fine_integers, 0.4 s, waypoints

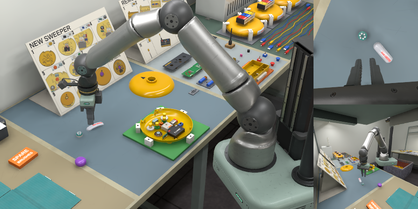R 466 -379 72, 0 0 -100, -36 -93 0, 15. Base. Camera 764 989 1112, -30 -76 -58, -93 37 0
46573,-37891,7214,-30848,5804,69,1522,0,0,0

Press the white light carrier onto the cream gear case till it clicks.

50994,-39222,5814,-30868,5894,-14,1522,3,2,1
